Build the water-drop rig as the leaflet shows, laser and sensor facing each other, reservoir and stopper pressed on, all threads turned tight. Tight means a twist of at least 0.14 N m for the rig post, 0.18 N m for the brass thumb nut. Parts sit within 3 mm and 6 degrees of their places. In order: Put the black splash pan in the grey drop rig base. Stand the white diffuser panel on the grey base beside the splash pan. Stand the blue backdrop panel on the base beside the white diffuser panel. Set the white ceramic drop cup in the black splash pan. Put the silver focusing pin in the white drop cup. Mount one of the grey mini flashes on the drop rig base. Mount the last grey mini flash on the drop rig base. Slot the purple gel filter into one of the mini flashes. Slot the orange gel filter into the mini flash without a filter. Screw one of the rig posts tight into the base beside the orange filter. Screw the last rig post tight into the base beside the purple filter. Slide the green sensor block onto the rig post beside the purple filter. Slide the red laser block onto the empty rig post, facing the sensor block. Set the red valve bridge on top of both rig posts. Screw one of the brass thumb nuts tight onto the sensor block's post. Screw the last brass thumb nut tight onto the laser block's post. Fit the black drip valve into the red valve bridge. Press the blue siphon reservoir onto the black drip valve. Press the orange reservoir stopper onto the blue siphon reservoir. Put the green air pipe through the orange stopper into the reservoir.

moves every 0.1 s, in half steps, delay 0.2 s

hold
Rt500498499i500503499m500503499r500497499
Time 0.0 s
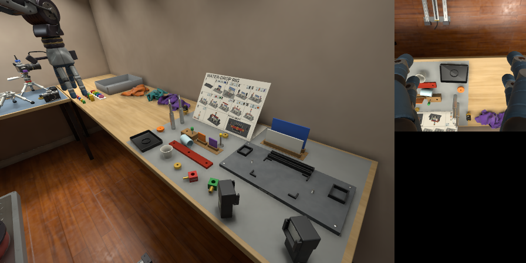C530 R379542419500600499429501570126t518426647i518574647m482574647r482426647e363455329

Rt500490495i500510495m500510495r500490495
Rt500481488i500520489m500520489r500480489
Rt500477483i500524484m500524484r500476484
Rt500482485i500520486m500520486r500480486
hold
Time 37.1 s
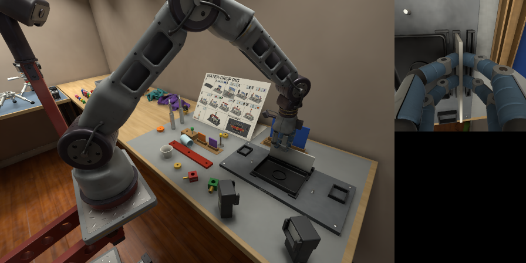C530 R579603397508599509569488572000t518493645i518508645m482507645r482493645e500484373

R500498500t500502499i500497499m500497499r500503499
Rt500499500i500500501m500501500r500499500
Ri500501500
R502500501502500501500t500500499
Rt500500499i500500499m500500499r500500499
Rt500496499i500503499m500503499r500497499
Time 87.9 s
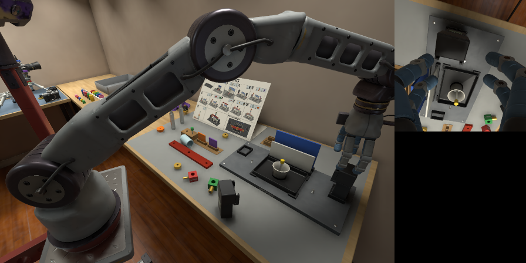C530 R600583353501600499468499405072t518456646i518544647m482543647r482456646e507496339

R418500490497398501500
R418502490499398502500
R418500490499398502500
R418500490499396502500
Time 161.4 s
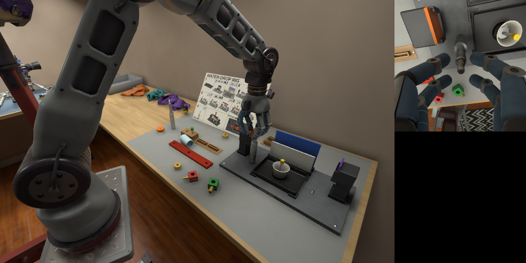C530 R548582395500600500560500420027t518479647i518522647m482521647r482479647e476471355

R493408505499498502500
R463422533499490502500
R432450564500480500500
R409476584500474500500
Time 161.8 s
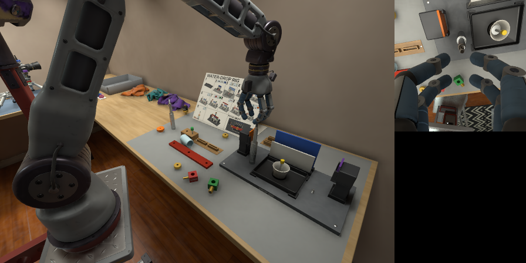C530 R545564397500600500562500422027t518479647i518522647m482521647r482479647e469466353

R402492589500472500500
R401500591500470500500
R401502591500470500500
R401502591501472503500
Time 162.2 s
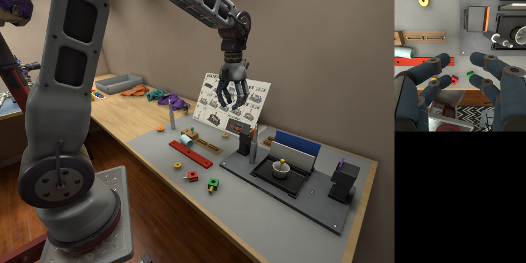C530 R525561415501600500577499436027t518479647i518522647m482521647r482479647e458463357

R401500591501472503500
R401500591502472501500
R401500591500470500500
R401500591500470500500
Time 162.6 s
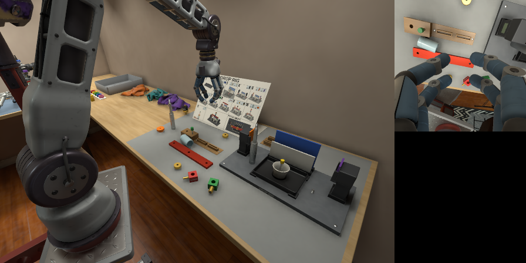C530 R504561435500600500589500453027t518479647i518522647m482521647r482479647e451463364

R401500591501472503500
R402500589501472503500
R402500592502472501500
R401500591502472501500
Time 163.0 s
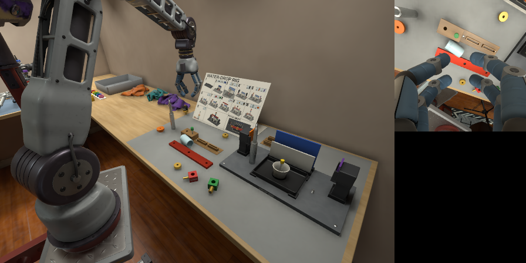C530 R483561454500600500596500473027t518479647i518522647m482521647r482479647e445466373

R402504589500472500500
R409520584500472500500
R419536573502476501500
R451550545502486501500
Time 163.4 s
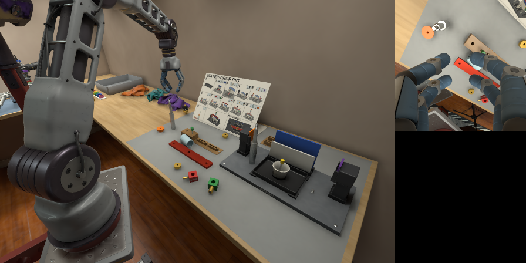C530 R463563473501600499600499494027t518479647i518522647m482521647r482479647e438471385

R482554518
R501538503
R501516498
hold
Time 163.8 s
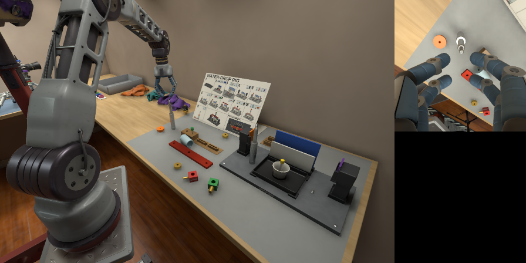C530 R457573478500600500600500500027t518479647i518522647m482521647r482479647e437476392

hold
hold
R502518501
R503536499
R501550498
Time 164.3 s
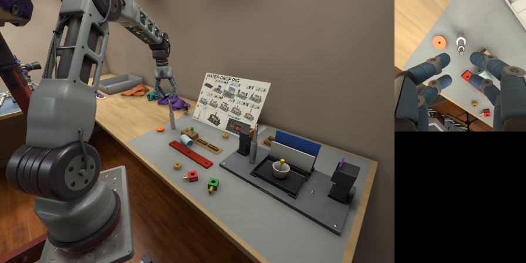C530 R457573478500600500600500500027t518479647i518522647m482521647r482479647e437476392

R501548498
R500548500499500502500
R500540500t500502500i500498500m500498500r500502500
R502526501t500505500i500495500m500495500r500505500
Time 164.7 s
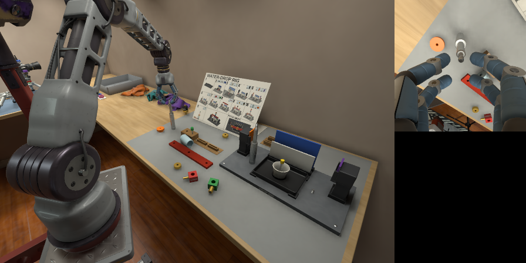C530 R457583478500600500600500500027t518479647i518522647m482521647r482479647e438479395

R500512500
R500504500t500505500i500495500m500495500r500505500
Rt500505500i500495500m500495500r500505500
Rt500505500i500495500m500495500r500505500
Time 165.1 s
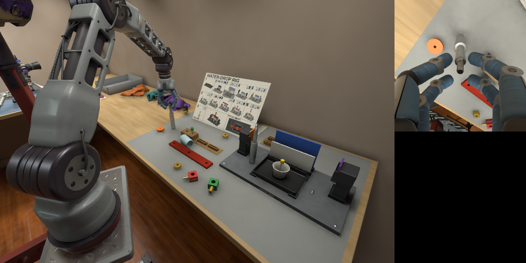C530 R457588478499600500600501500018t518483647i518517647m482517647r482483647e438480396

Rt500505500i500495500m500495500r500505500
Rt501500500i500500499m500495500r500505500
Rt500499499i500500499m500495500r500505500
Rm500495500r500506500
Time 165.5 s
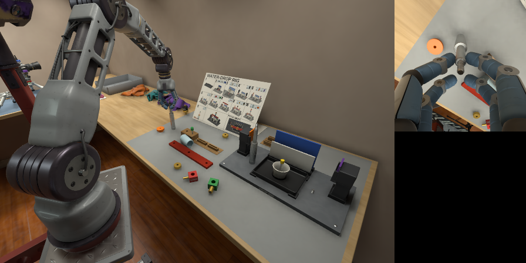C530 R457588478500600500600500500012t518487647i518515647m482512647r482488647e438480396

Rm500495500r500506500
Rt500505498i500493498m500495497r500506497
Rt500514495i500481492m500483491r500516491
Rt500521490i500471485m500473483r500526482
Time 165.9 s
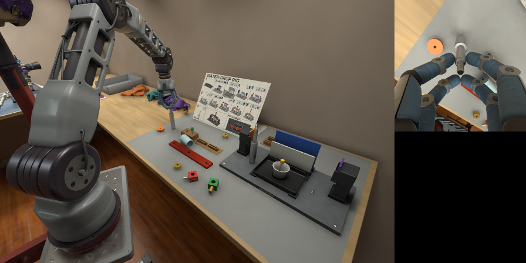C530 R457588478500600500600500500014t518486646i518516647m482507647r482493647e438480396

Rt500522489i500469483m500471482r500528481
R500494500r500528482
R500470500
R503436499500498500500
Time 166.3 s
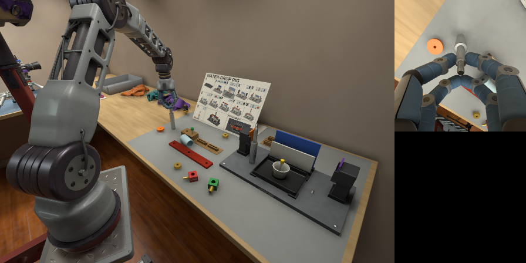C530 R457588478500600500600500500009t518489646i518513646m482505645r482496645e438480396

R508402497500496500500
R516378495500492500500
R530370490500486500500
R547378486498478499500
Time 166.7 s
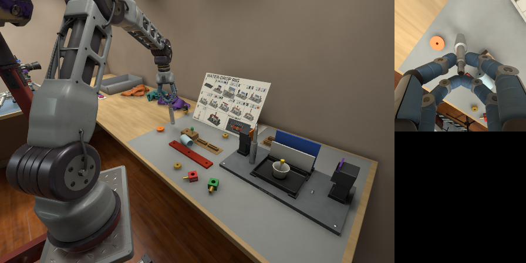C530 R458573478500600500600500502009t518489646i518513646m482505645r482496645e438475391

R576400478498466499500
R598426473500454500500
R617458467500444500500
R624484462501440498500
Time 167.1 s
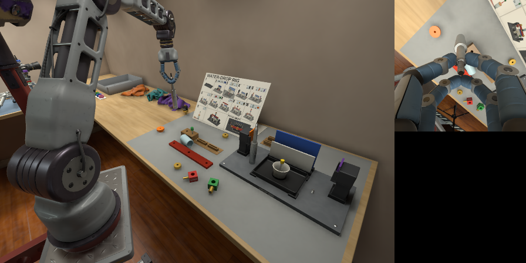C530 R471549474500600500598500522009t518489646i518513646m482505645r482496645e443472385

R629498457501438498500
R627500452498438499500
R623500446498438499500
R620500439501438498500
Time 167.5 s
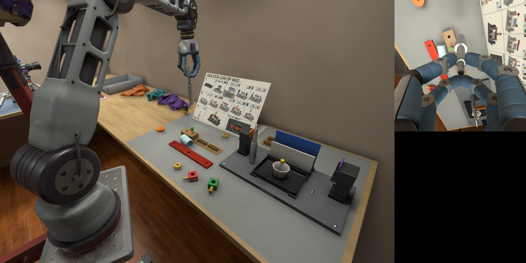C530 R497545466500600500579500561009t518489646i518513646m482505645r482496645e454474382

R617498436501440498500
R615500430499440497500
R612500424498440499500
R607498420500440500500
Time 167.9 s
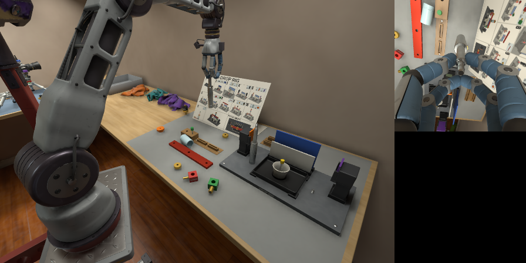C530 R522546453500600500546500589009t518489646i518513646m482505645r482496645e465476378

R605500416500440500500
R600500412499440497500
R597500405499440497500
R591498403499440497500
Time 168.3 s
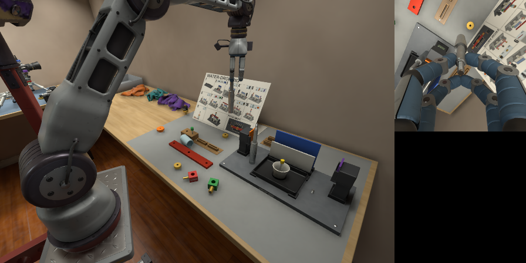C530 R544546436499600500504500600009t518489646i518513646m482505645r482496645e475478372

R587498398498440499500
R582500394498442499500
R580500390500442500500
R573498389500442500500
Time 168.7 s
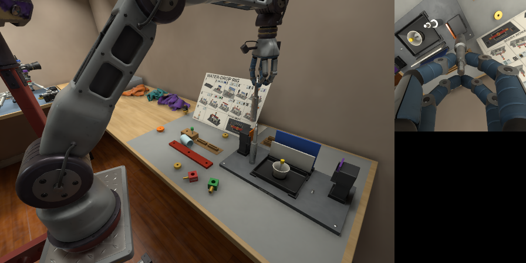C530 R564546415500600500462500592009t518489646i518513646m482505645r482496645e484480363

R570500387498442499500
R564506385498442499500
R560516385498444499500
R556528389499448497500
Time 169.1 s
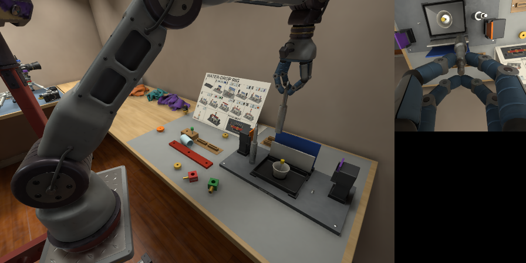C530 R579546391500600500428500569009t518489646i518513646m482505645r482496645e493483353

R548554403498454499500
R539574417498460499500
R530590439500470500500
R521594457500480500500
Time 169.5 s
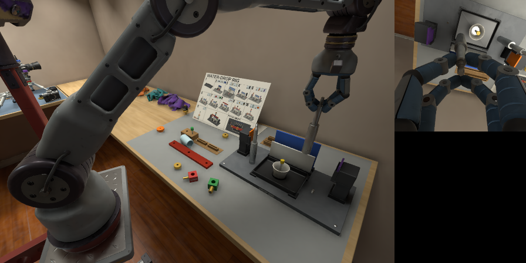C530 R590554369500600500408500539009t518489646i518513646m482505645r482496645e499487345

R513586475498488499500
R506568487
R503542495
R501526498500500500500
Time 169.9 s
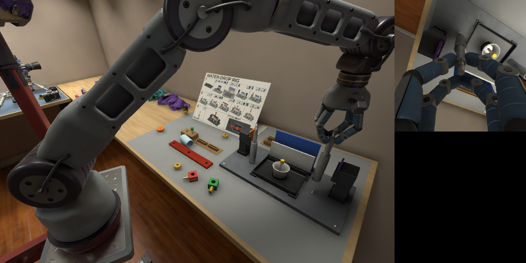C530 R594573361500600500403500526009t518489646i518513646m482505645r482496645e503491342

hold
hold
hold
hold
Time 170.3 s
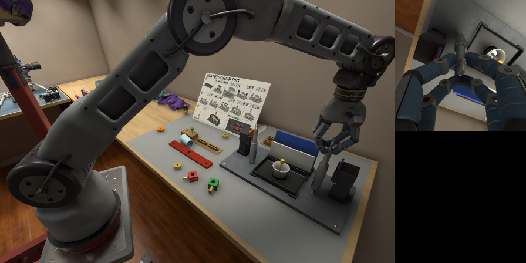C530 R594578360500600500403500526009t518489646i518513646m482505645r482496645e504492342

R500500500
R500504500
R497508501
R497508501
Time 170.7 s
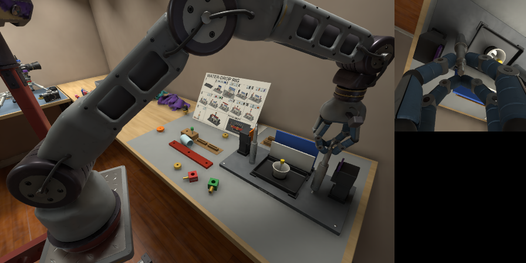C530 R594578360500600500403500526009t518489646i518513646m482505645r482496645e504492342

R497508501
R500510500
R500510500
R500510500
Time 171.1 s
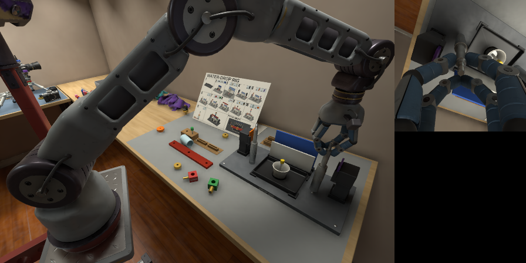C530 R594580361500600500403500526009t518489646i518513646m482505645r482496645e504492342

R500514500
R500500500
hold
hold
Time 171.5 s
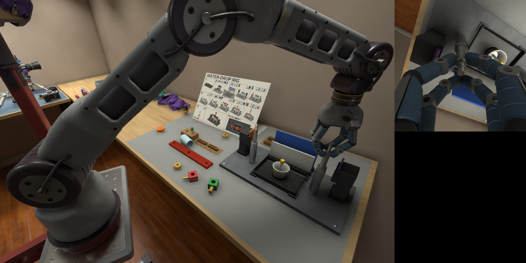C530 R594581361500600500403500526008t518489645i518513646m482505645r482496645e504492342

hold
hold
hold
R502494501
R499488502
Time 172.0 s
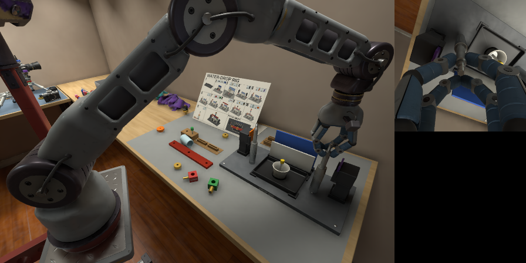C530 R594581361500600500403500526008t518489646i518513646m482505645r482496645e504492342

R499490502
hold
hold
hold
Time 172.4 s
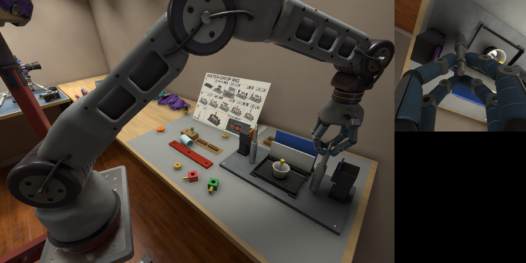C530 R594579361500600500403500526008t518489646i518513646m482505645r482496645e504492342

hold
R501500498
R501502498
R501504498
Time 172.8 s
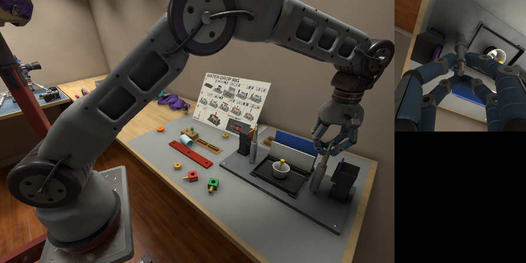C530 R594579361500600500403500526008t518489646i518513646m482505645r482496645e504492342

R501504498
R501506498
R500508500
R499510502
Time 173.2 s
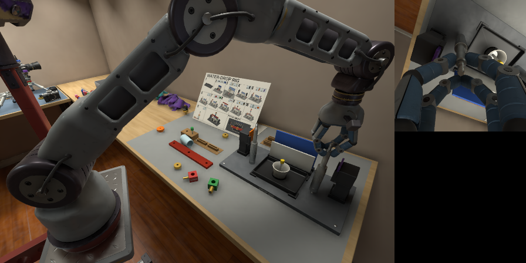C530 R594580360500600500403500526008t518489646i518513646m482505645r482496645e504493342

R499510502
R498510499
R498508499
hold
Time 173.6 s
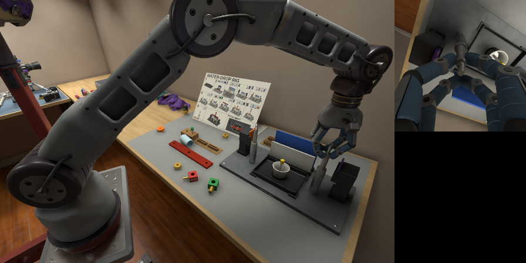C530 R594583361500600500403500526008t518489646i518513646m482505645r482496645e505493342

hold
R506502496500548500500
R513500493502596501500
R513500487502618501500
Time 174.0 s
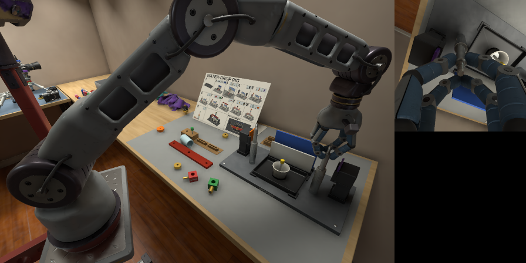C530 R594583360500600500407500537008t518489646i518513646m482505645r482496645e505493342

R512500486502618501500
R508500484500618500500
R504500482500620500500
R501500480502620501500
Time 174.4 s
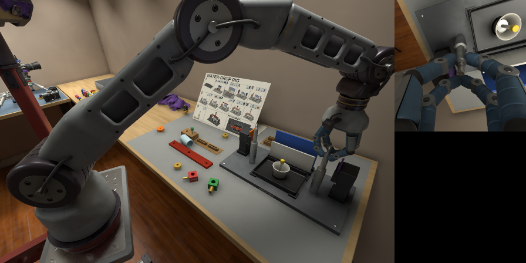C530 R597583358500600500467500594008t518489646i518514646m482505645r482496645e506495341

R496500480503620499500
R493500483500620500500
R490500484500620500500
R487500487502620501500
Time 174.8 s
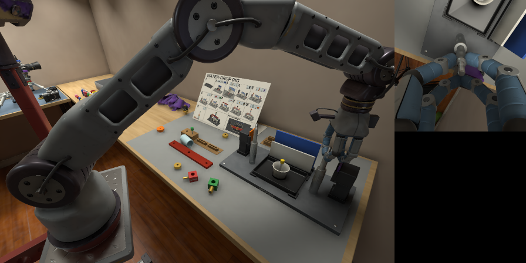C530 R596583354500600500551500586008t518489646i518514646m482505645r482496645e506494339

R483500489502620501500
R483500494502620501500
R481500497500618500500
R481500502500618500500
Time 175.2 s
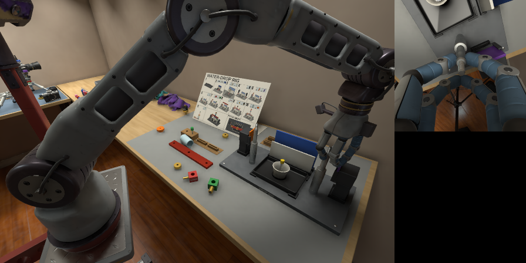C530 R593583352500600500599500517008t518489646i518514646m482505645r482496645e503491338

R482500504500620500500
R485500508502620501500
R487500512502620501500
R490500515502620501500
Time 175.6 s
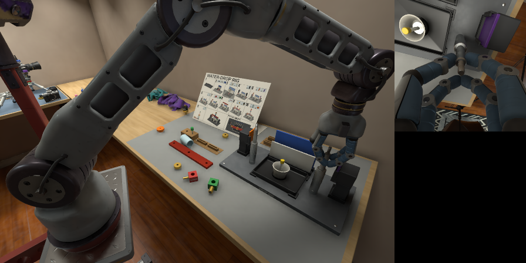C530 R589583354500600500577500436008t518489646i518513646m482505645r482496645e501488339

R492500516502620501500
R496500516502620501500
R500500518500620500500
R505500516500620500500
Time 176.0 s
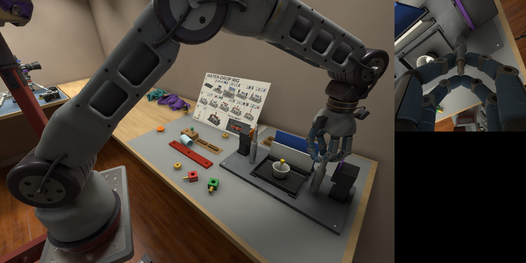C530 R588583357500600501501501400008t518489646i518513646m482505645r482496645e500487340

R508500515502620501500t500516493i500476489m500478488r500521488
R512500513502620501500t500506498i500491497m500492497r500508497
R513500511502612501500t500499500i500500501m500500501r500499500
R508502506502572501500i500501500m500501500
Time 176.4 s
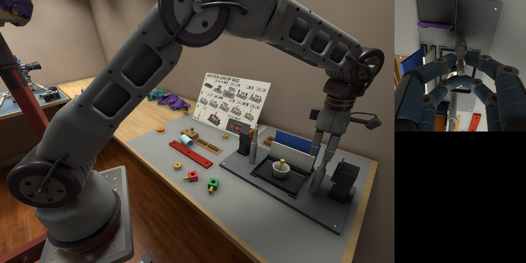C530 R590583360500600500425500434009t518488646i518513646m482506646r482495645e502489342

R504502502500528500500t500500499r500500499
Rt500500499i500501499m500501499r500500499
R500500500500500500500t500498499i500502499m500502499r500498499
Rt500493500i500507499m500509500r500492500
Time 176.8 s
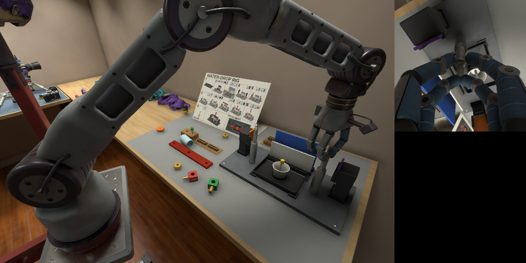C530 R591583361500600500408500461013t518486646i518515647m482508646r482493646e502490342

Rt501491501i500508500m500511501r500488501
Rt501494501i500505501m500510501
R496500498500474500500t500499501i500501501m500506501r500493501
R491500496500426500500t500501500i500498500m500503500
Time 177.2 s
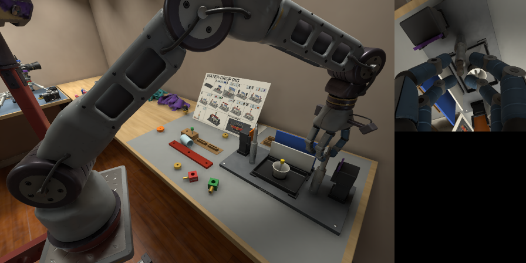C530 R591583361500600500408500461028t518478646i518522646m482517646r482483646e502490342

R487500491498390499500i500498500m500502500r500498500
R487500487498378499500
R490500484498378499500
R496500482500378500500
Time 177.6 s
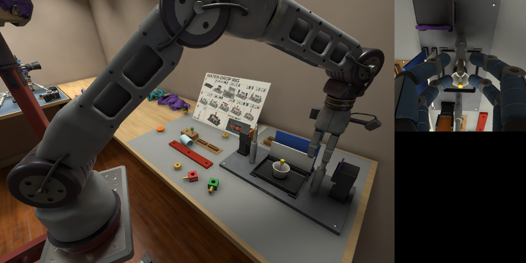C530 R589583359500600500452500412025t518480646i518521646m482520646r482480646e501488341

R498498481500376500500
R503500481498376499500
R506500483498376499500
R510500485498376499500
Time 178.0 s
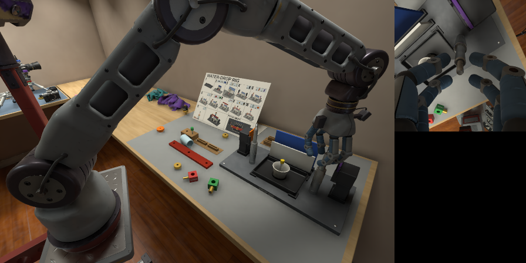C530 R588583355500600500538500408025t518480646i518520647m482520646r482480646e500487339

R513500487498378499500
R516500490498378499500
R518502496498376499500
R518500500500376500500
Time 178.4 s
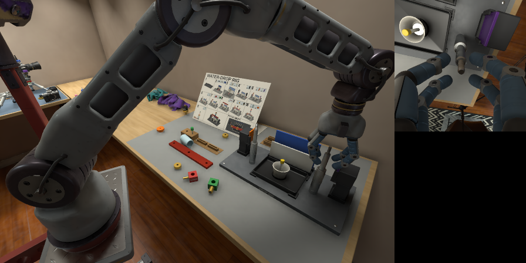C530 R591583352501600500596500471025t518480646i518520647m482520646r482480646e502489338

R519500503500376500500
R518500504498376499500
R515500510498378499500
R513500515498378499500
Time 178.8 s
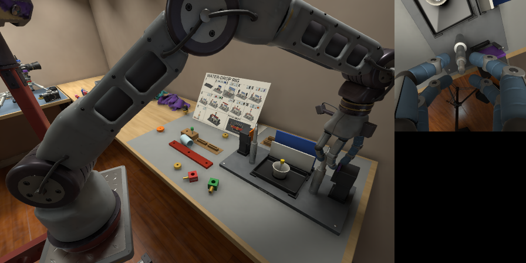C530 R595583353500600500582500557025t518480646i518520647m482520646r482480646e505492338

R510500516498376499500
R504500518498376499500
R502500519498378499500t500503500i500497500m500497500r500503500
R497500519498378499500t500505500i500495500m500495500r500504500
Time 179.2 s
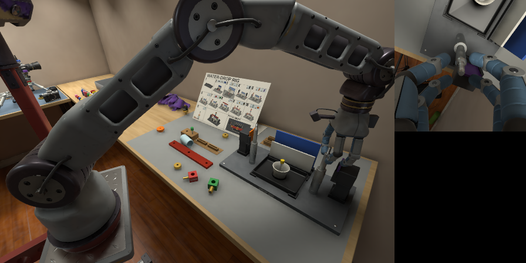C530 R597583356500600500507500600025t518480646i518520647m482520646r482480646e506495340

R494500517498376499500
R490500515500376500500t500505500i500495500m500495500r500504500
R488500514500376500500t500505500i500495500m500495500r500504500
R484500510498378499500i500495500m500495500r500504500
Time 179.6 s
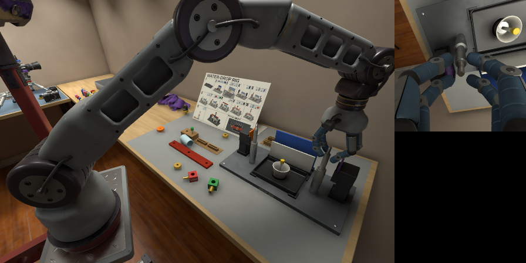C530 R596583360500600500427500568015t518485646i518516647m482516647r482484646e506494342

R486500506498402499500t500505500i500500499m500495500r500504500
R492500503500446500500t500499500i500501499m500495500r500504500
R497500501500480500500m500495500r500504500
Rt500499499m500495500r500504500
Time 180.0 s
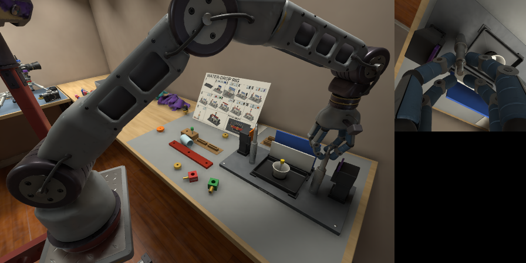C530 R593583361500600500400500508013t519487647i518516647m482510647r482488646e504492343

Rm500495500r500504500
Rr500504500
Rr500505500
Rt500508497i500489496m500488494r500511495
Rt500516493i500477490m500477487r500522488
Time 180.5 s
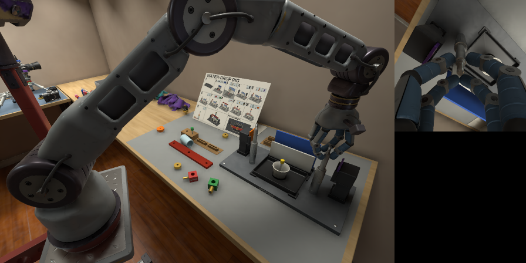C530 R593583361500600500400500506012t519487646i518515646m482506647r482493647e504492343

Rt500523488i500469483m500468478r500530479
Rt500521489m500469479r500529481
Rt500521489i500471484
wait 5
R501498498
hold
hold
R506498496500550500500
R514498494500600500500
R516498490502622501500
